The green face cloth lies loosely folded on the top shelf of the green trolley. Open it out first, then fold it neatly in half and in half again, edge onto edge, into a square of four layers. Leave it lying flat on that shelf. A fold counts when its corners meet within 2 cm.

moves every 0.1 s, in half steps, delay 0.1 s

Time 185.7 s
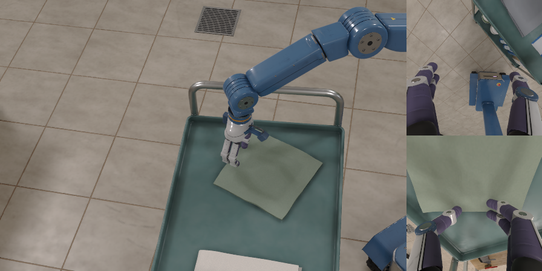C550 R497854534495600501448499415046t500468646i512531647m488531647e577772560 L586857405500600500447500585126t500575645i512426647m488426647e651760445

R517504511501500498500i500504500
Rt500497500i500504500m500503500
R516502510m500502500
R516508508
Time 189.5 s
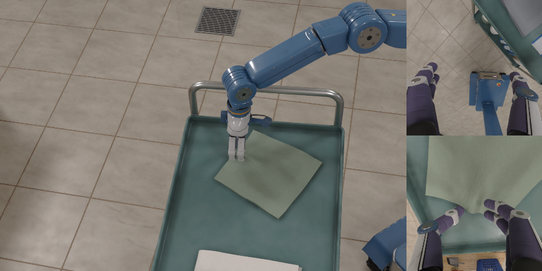C550 R497851535497600496487496401035t500473645i512526647m488525646e577771562 L586857405500600500447500585126t500575645i512426647m488426647e651760445

R514500509499464502500
R514500507499464502500
R512500507501464503500
R512502507501464503500
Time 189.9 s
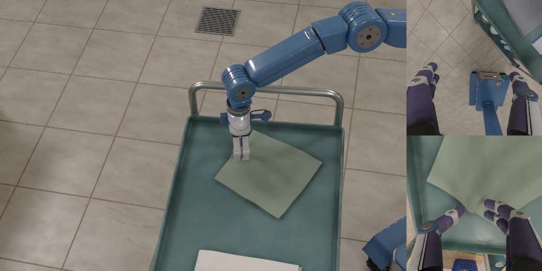C550 R496851535497600495515495401035t500473645i512526647m488525646e577771563 L586857405500600500447500585126t500575645i512426647m488426647e651760445

R512500509499464502500
R512500509499464502500
R512500509499464502500
R512500507499464502500
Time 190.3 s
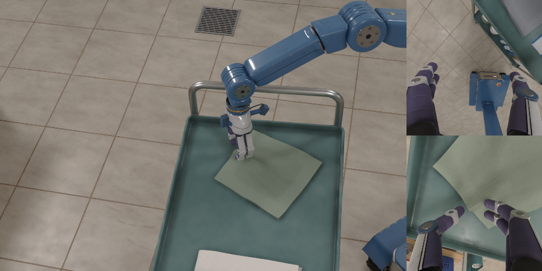C550 R496851535497600493542495409035t500473645i512526647m488525646e577771564 L586857405500600500447500585126t500575645i512426647m488426647e651760445

R512500507501466503500
R512500507501466503500
R512498507499464502500
R512500507499464504500
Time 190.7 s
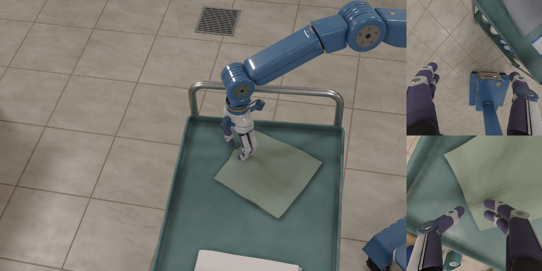C550 R496851535497600493564496424035t500473645i512526647m488525646e577771564 L586857405500600500447500585126t500575645i512426647m488426647e651760445

R512500509499468504500
R512498509501474503500
R511498506502480501500
R511500506500486500500
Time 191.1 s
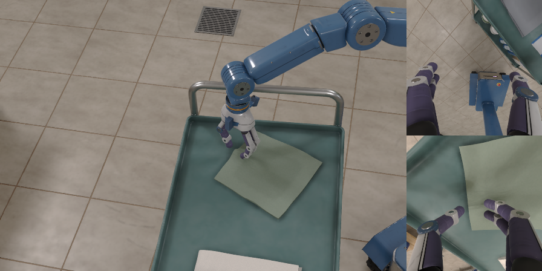C550 R496851536497600491581497442035t500473645i512526647m488525646e577770565 L586857405500600500447500585126t500575645i512426647m488426647e651760445

R512502507500492500500
R514500507
hold
hold
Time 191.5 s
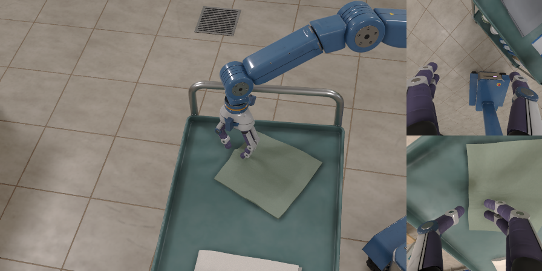C550 R496851535497600491586498448035t500473645i512526647m488525646e577772564 L586857405500600500447500585126t500575645i512426647m488426647e651760445

hold
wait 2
R516500508
hold
hold
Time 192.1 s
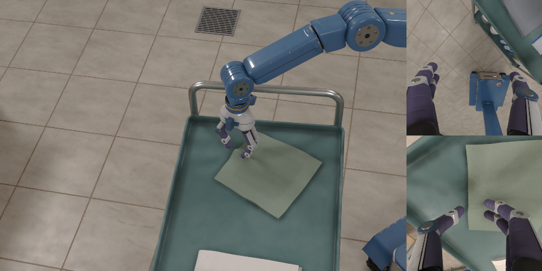C550 R496851535497600491585498448035t500473645i512526647m488525646e577771565 L586857405500600500447500585126t500575645i512426647m488426647e651760445

hold
R509510510488502498500
R509516512476502496500
R510520512472502494500
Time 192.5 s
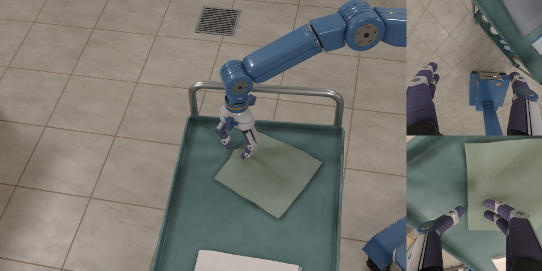C550 R496852536498599485585493448035t500473645i512526647m488525646e576771566 L586857405500600500447500585126t500575645i512426647m488426647e651760445

R511516510474504495500
R512512507479504494500
R515508505484502496500i500499499
R516506504494500498500t500503500i500496499m500498500
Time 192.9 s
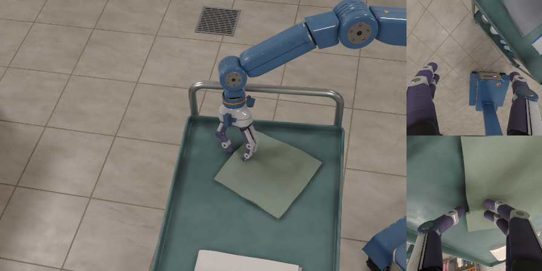C550 R496856536502595468584481449035t500473645i512526647m488525646e575775571 L586857405500600500447500585126t500575645i512426647m488426647e651760445

R516500504t500504500i500496500m500496500
R516500502504500499500t500500501i500501500m500500501
R516498502507500498500t500503500i500498500m500497500
R515500501516500502500t500507498i500495499m500494499
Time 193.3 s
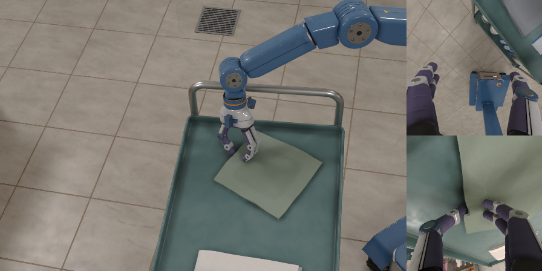C550 R497856535503595468584480450031t500476645i512523646m488524647e574775572 L586857405500600500447500585126t500575645i512426647m488426647e651760445

R515502499524500504500i500494499
R518500498526498505500t500509497i500492498m500492498
R517498500524498504500t500508498i500493498m500493498
R516500502524500504500i500494499
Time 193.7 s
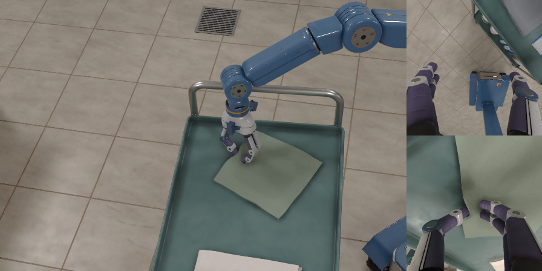C550 R498857534501599484585491449014t500485643i512516645m488516645e575774567 L586857405500600500447500585126t500575645i512426647m488426647e651760445

R518504502522500504500t500504499i500495499m500496499
R516502504515500501500t500503500i500496500m500497500
Rt500503500m500497500
Rt500503500i500497500m500497500
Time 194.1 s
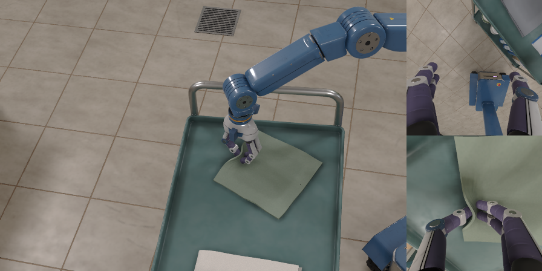C550 R498857534499600497586499448004t500490642i512511644m488511644e577774561 L586857405500600500447500585126t500575645i512426647m488426647e651760445

hold
Rt500499501i500499500m500500501
Rt500498502i500500501m500501501
Rt500497502i500501501m500502501
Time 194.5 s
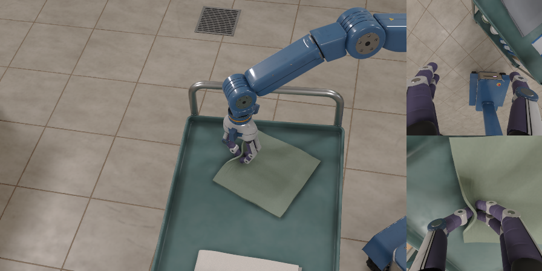C550 R498857534499600496586499448002t500491643i512510645m488510645e576774561 L586857405500600500447500585126t500575645i512426647m488426647e651760445

hold
Ri500501501m500501501
Rt500499501m500501501
Rt500499501
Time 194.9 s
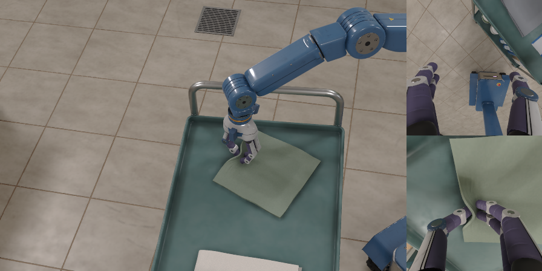C550 R498857534499600496586499448005t500489644i512510646m488511646e576774561 L586857405500600500447500585126t500575645i512426647m488426647e651760445

hold
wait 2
Rt500501499i500499500m500499500
Rt500504498i500497499m500497499
Rt500508497i500494498m500494498
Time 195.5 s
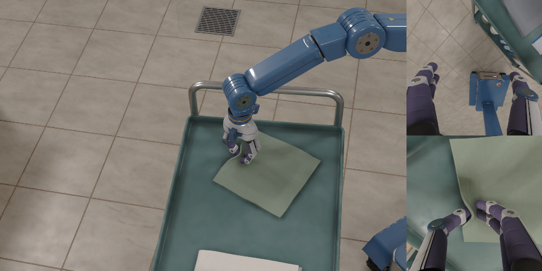C550 R498857534499600496586499448005t500488645i512510646m488511646e576774561 L586857405500600500447500585126t500575645i512426647m488426647e651760445

Rt500508497i500494498m500493498
Rt500507497i500495498
Ri500495498
R517500506
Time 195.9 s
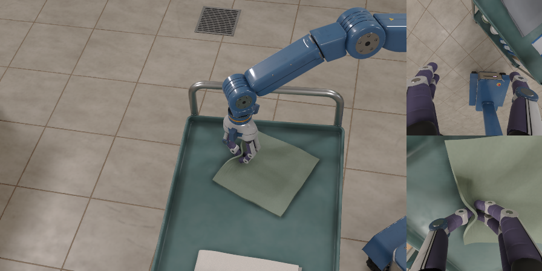C550 R498857534499600496586499448000t500492643i512508645m488507645e576774561 L586857405500600500447500585126t500575645i512426647m488426647e651760445

R523488500506504502500m500496498
R531476490509508505500i500495498
R538472484513508511500
R541474481515506516500
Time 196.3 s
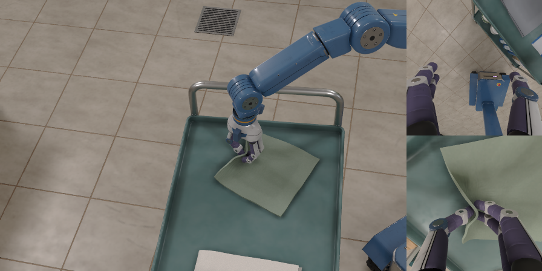C550 R501854532496600500584503445000t500492643i512507645m488507645e578769560 L586857405500600500447500585126t500575645i512426647m488426647e651760445

R542476479516502521500
R542482479515500523500
R539484480515500524500
R534486482513500522500
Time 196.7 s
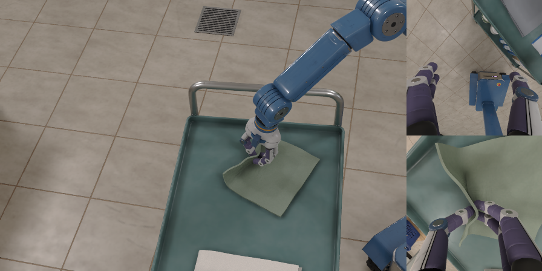C550 R509850527481597512581523446000t500492643i512507645m488507645e587756556 L586857405500600500447500585126t500575645i512426647m488426647e651760445

R520490492509500512500
R509496499
hold
hold
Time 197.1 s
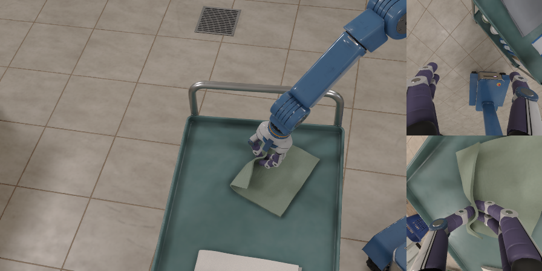C550 R512849525473595517579532447000t500492643i512507645m488507645e592751552 L586857405500600500447500585126t500575645i512426647m488426647e651760445

hold
R505496504
hold
hold
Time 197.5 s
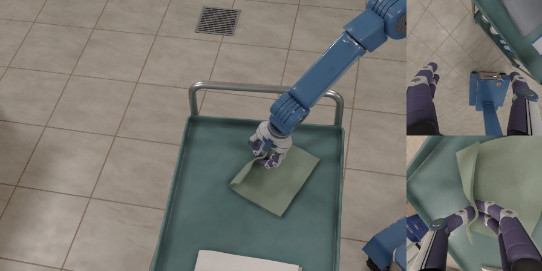C550 R512849525474595517579532447000t500492643i512507645m488507645e592751552 L586857405500600500447500585126t500575645i512426647m488426647e651760445

hold
hold
hold
hold
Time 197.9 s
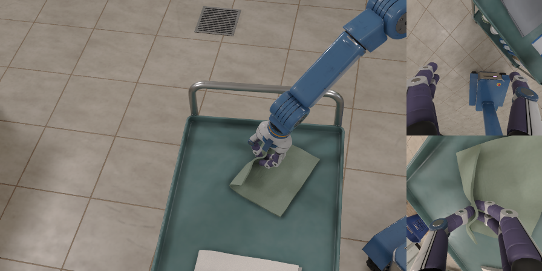C550 R512849525474595517579531447000t500492643i512507645m488507645e592751552 L586857405500600500447500585126t500575645i512426647m488426647e651760445

hold
hold
hold
hold
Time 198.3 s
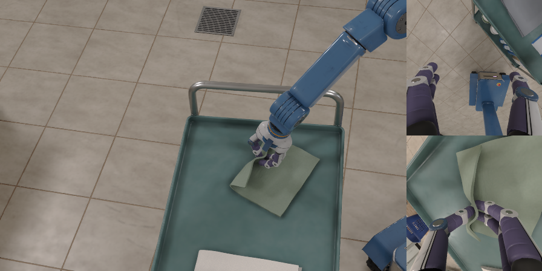C550 R512849525474595517579531447000t500492643i512507645m488507645e592751552 L586857405500600500447500585126t500575645i512426647m488426647e651760445

hold
hold
hold
hold
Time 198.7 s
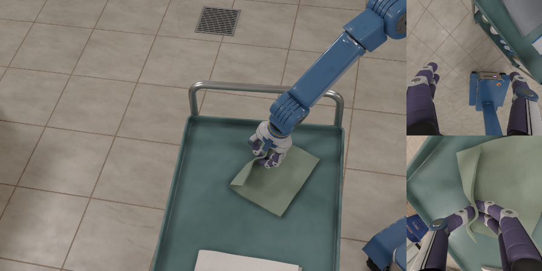C550 R512849525474595517579531447000t500492643i512507645m488507645e592751552 L586857405500600500447500585126t500575645i512426647m488426647e651760445

hold
hold
hold
hold
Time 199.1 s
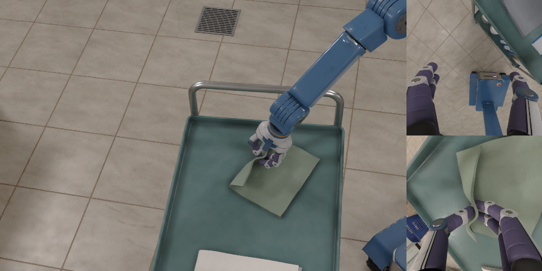C550 R512849525474595517579531447000t500492643i512507645m488507645e592751552 L586857405500600500447500585126t500575645i512426647m488426647e651760445

hold
R517498495
R531496484501500503500
R540494476502500505500
R545496476502500505500
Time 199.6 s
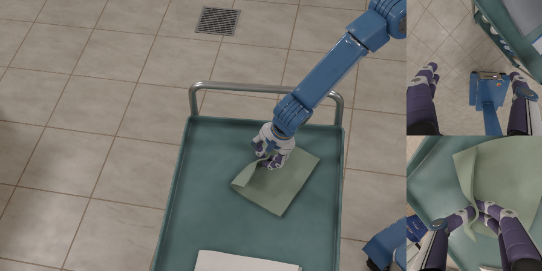C550 R515849523473595517579532447000t500492643i512507645m488507645e594749550 L586857405500600500447500585126t500575645i512426647m488426647e651760445

R547500475504500506500
R546504474504502506500
R546508472505500508500
R544508473505500510500
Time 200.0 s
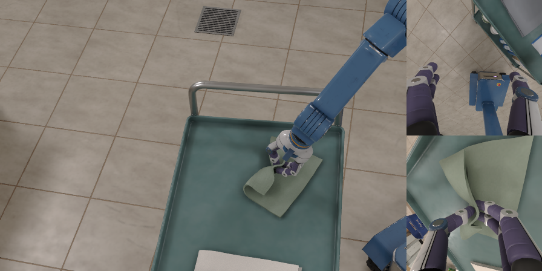C550 R524849517469593520577537448000t500492643i512507645m488507645e601746543 L586857405500600500447500585126t500575645i512426647m488426647e651760445

R538508477505500508500
R530506483504500506500
R518504492
hold
